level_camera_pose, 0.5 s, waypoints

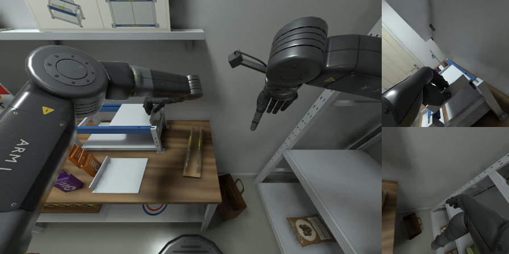R 217 249 311, 0 100 0, 64 0 77, 96, tips 15 -12 123, 21 106 124, 4 106 125, -13 107 122, -28 104 102. L -167 331 467, -41 90 13, 89 43 -18, 1, tips 16 -38 125, 22 -55 126, 4 -53 125, -13 -50 121, -28 -50 109. Base. Head 0 37. Camera 521, 0 68 73, 100 0 0
R554562328500600500564500577096t500500500i500500500m500500500r500500500l500500500 L458583367459590513589543482001t500500500i500500500m500500500r500500500l500500500 B500500500 E500500

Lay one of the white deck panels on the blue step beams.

R554562328501600500564500577096 L458585367458591507588542480000t498481493i499512495m500503499r501503499l501501499
